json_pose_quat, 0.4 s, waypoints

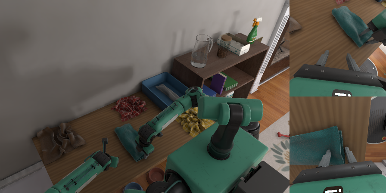R 450 13 18, 13 0 -99, -99 -1 -13, 48. L 479 200 91, 38 -46 -80, -77 -64 0, 60. Base. Camera -157 535 1158, 57 -49 -66, -62 -78 4
{"right": {"position": [0.450, 0.013, 0.018], "rotation": [0.048, -0.708, 0.704, -0.045], "gripper": 0.048}, "left": {"position": [0.479, 0.200, 0.091], "rotation": [0.134, 0.859, -0.404, 0.283], "gripper": 0.060}, "base": [0.000, 0.000, 0.000]}

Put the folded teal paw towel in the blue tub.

{"right": {"position": [0.455, 0.013, 0.016], "rotation": [0.045, -0.708, 0.704, -0.042], "gripper": 0.039}}
